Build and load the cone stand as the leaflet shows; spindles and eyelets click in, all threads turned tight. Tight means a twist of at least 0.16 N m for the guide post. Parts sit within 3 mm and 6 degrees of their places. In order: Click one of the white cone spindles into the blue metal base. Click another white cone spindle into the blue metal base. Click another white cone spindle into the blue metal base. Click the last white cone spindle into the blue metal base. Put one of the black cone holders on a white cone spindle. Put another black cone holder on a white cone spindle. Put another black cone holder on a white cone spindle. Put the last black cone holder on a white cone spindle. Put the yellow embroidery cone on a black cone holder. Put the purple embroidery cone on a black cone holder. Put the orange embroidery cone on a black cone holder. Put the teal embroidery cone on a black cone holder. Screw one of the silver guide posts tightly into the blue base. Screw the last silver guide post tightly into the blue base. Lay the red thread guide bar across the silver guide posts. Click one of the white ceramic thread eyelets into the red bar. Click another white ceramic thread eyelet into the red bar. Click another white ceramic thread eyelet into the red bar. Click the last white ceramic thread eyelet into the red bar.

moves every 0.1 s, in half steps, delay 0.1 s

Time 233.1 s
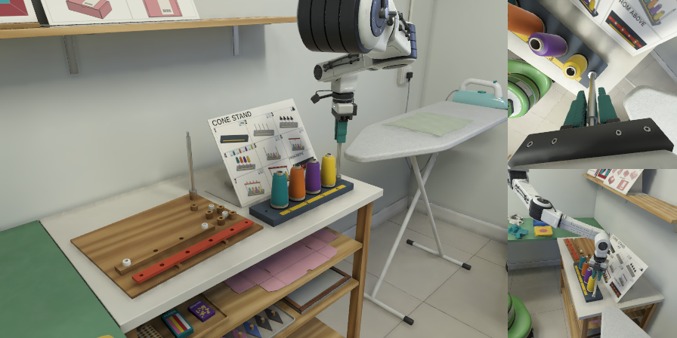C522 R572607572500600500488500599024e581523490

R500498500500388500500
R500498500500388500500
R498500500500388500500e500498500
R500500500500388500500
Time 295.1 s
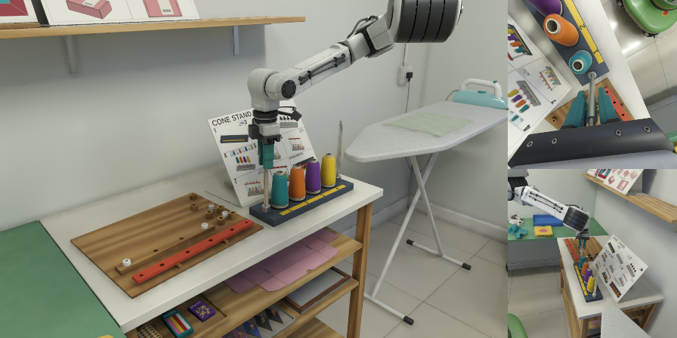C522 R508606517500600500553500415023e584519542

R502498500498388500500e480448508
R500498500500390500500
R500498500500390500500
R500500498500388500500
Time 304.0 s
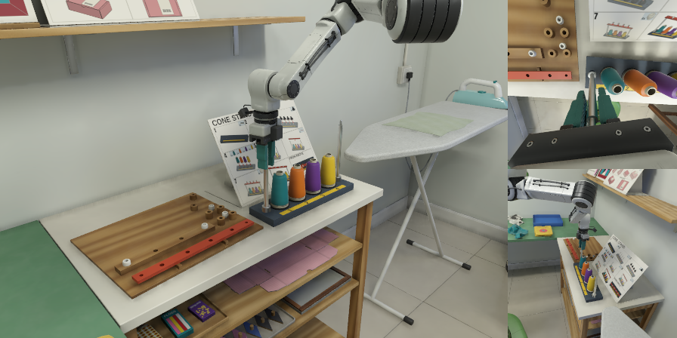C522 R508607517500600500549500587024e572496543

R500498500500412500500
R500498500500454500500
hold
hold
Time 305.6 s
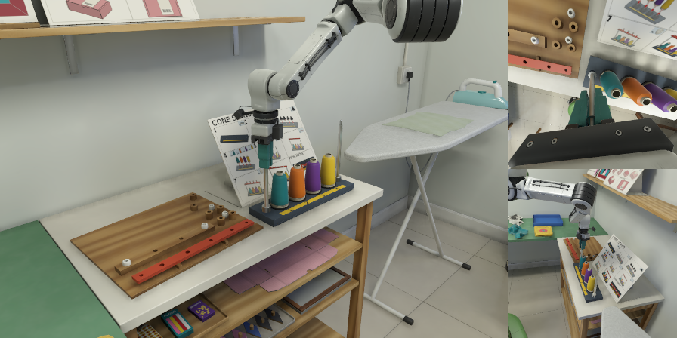C522 R508607517500600500548500588014e574500543

R500500500500612500500
R500500500500612500500e522544498
R500500500500612500500
R500500500500612500500
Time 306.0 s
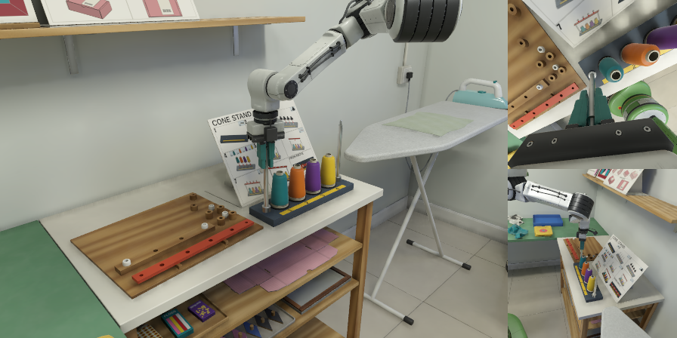C522 R508607517500600500598500518014e581511543

R500500500500612500500
R502500500500612500500e524542494
R502500500500610500500
R502500500500610500500
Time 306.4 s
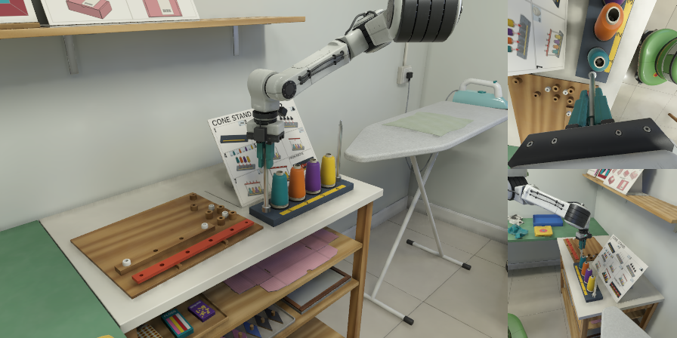C522 R507607517500600500581500442014e585521541

R502500500500612500500
R502500500500612500500
R502500500500612500500e516548484
R502500500500612500500
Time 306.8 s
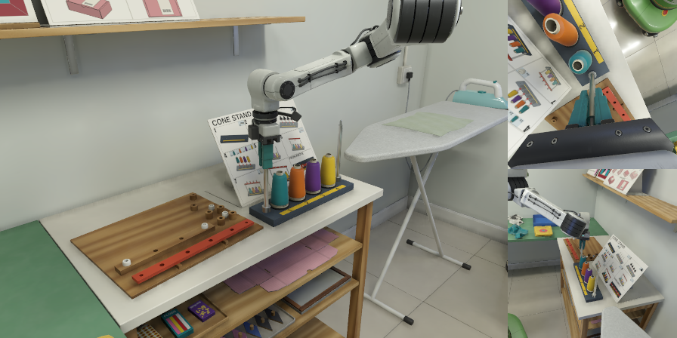C522 R507607517500600500525500403014e588529539

R502500500500612500500
R502500498500612500500
R500500498500610500500e512552476
R500500498500610500500
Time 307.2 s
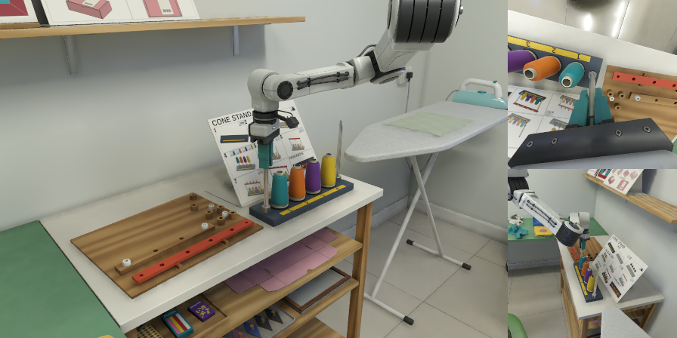C522 R507607517500600500440500420014e592543534

R502500500500612500500
R502500500500612500500e505558466
R502500500500612500500e504550468
R500500498500612500500e502528482
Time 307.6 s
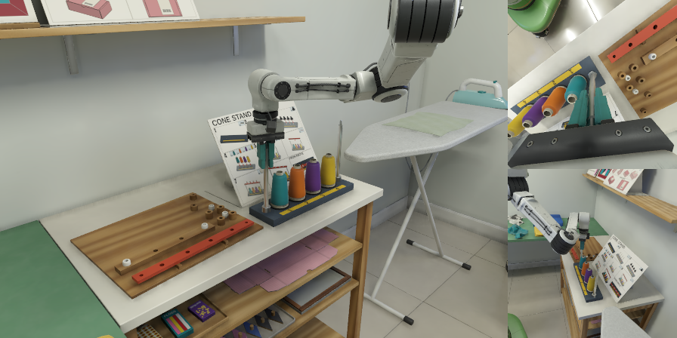C522 R508607517500600500401500487014e593554527

R500500498500612500500e500528480
R500500498500610500500
R500500500500586500500
R500500500500546500500e498520484
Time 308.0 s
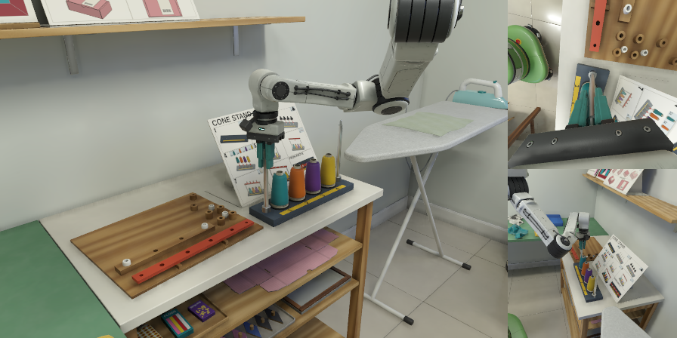C522 R508607517500600500420500560014e592562521

hold
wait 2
R500500498500500500510
hold
hold
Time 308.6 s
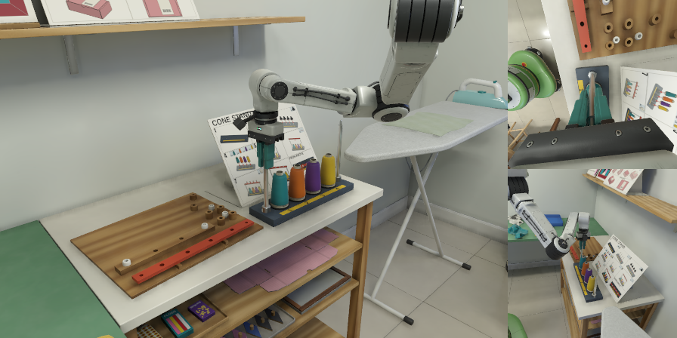C522 R508607517500600500428500570014e592562521

hold
hold
hold
hold
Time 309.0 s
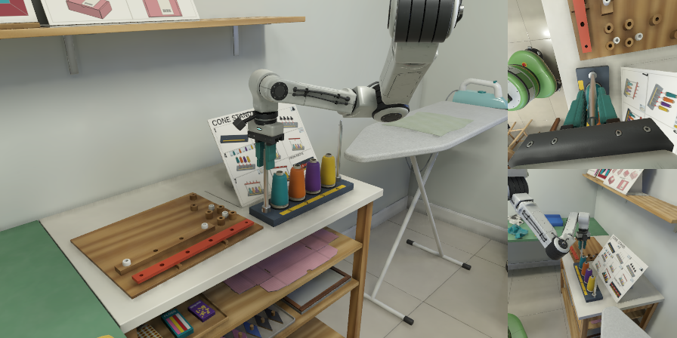C522 R507607517500600500428500569024e592562521

hold
R502498502502476500500
R502498502502436500500
R500498500500406500500e503448538
R500500500500396500500
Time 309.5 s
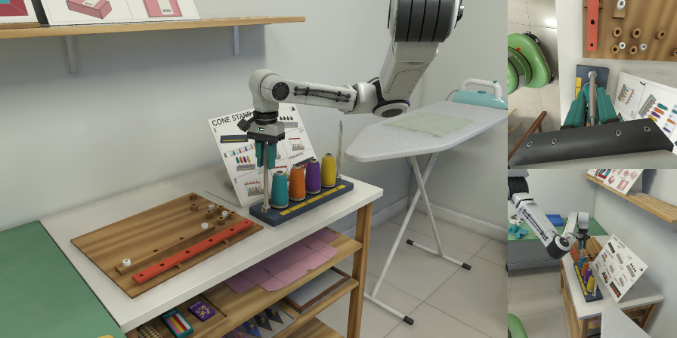C522 R508607517500600500407500537024e593557525

R500500500500394500500
R500498498498394500500e497442536
R500498498498394500500
R500498500500394500500
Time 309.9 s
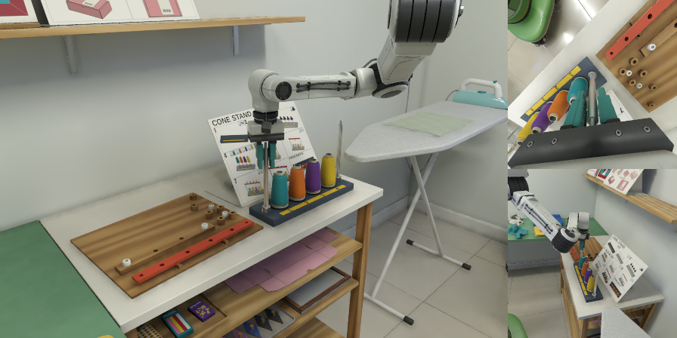C522 R508607517500600500404500473024e592548531

R500500500500392500500e490444526
R500500500500392500500
R500498500500394500500
R500498498500394500500
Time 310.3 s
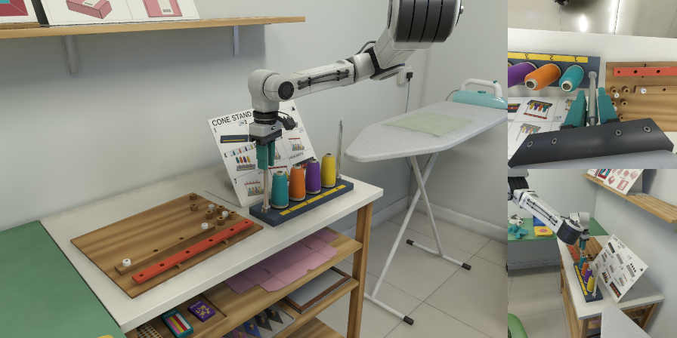C522 R508607517500600500450500414024e591536536

R500498500500394500500e484448518
R502500500500394500500
R500500500500394500500
R500500500500394500500e480450512
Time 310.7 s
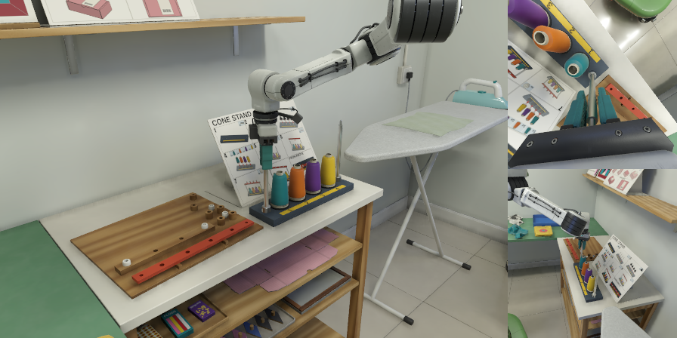C522 R508607517500600500532500405024e587524541

R500498500500394500500
R500498500500394500500
R500500500500394500500
R500500500500394500500
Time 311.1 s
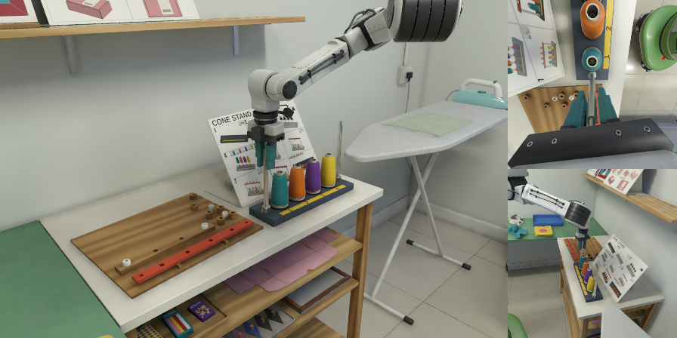C522 R508607517500600500588500453024e582514543

R500498500500394500500e472454504
R500498500500392500500
R500498500500392500500
R502500500500394500500
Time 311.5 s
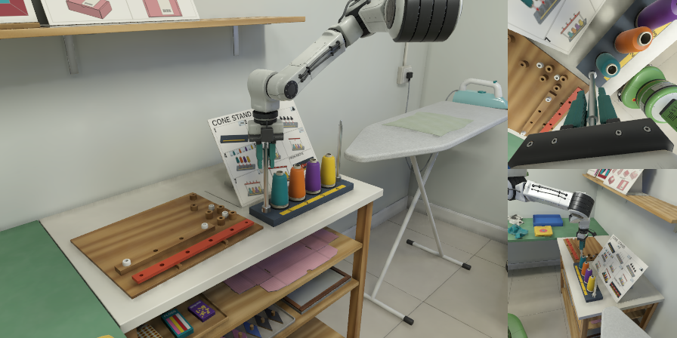C522 R508607517500600500596500528024e577505543

R500500500500416500500
R500500500500456500500
hold
hold
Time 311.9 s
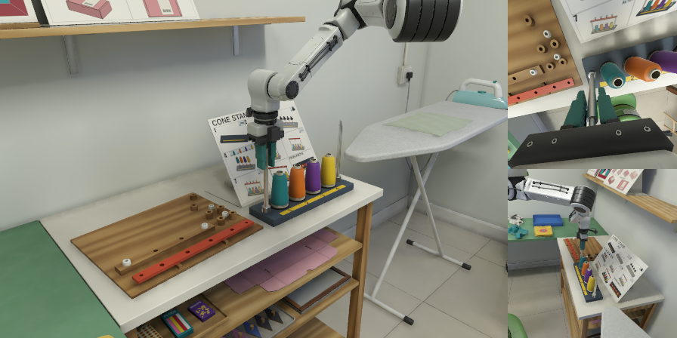C522 R508607517500600500579500562024e575501543

R500498500500502500476
hold
hold
hold
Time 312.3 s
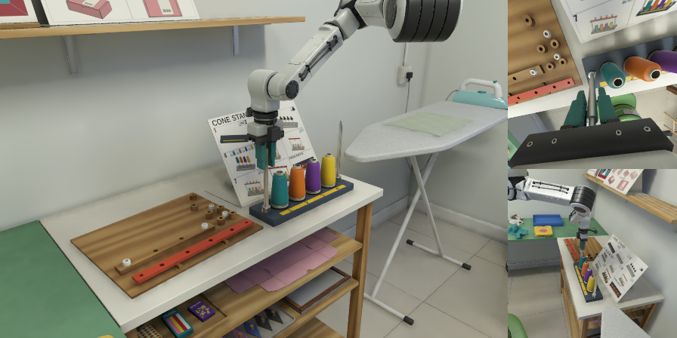C522 R508607517500600500579500561021e575501543

hold
hold
hold
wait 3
R500500500500540500500e504508500
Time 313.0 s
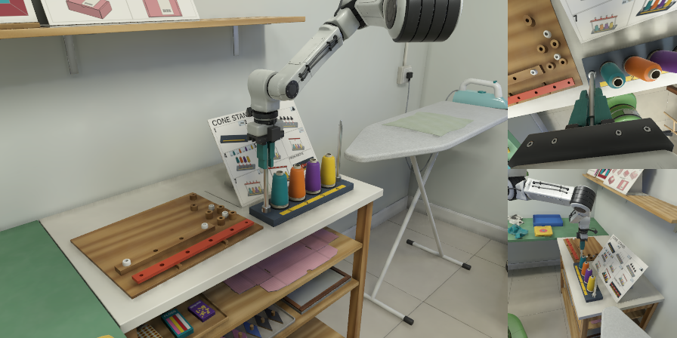C522 R508607517500600500579500561014e575501543

R500500500500582500500
R500500500500604500500
R500500500500606500500
R502500500500604500500
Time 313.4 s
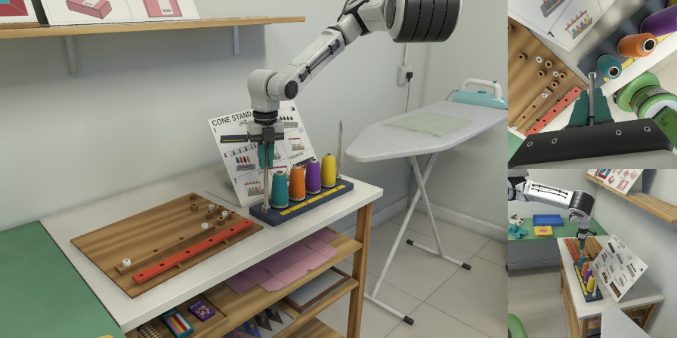C522 R508607517500600500600500501014e579508543

R502500500500604500500e522542496
R500500500500604500500
R500500500500606500500
R500500500500606500500e520544492
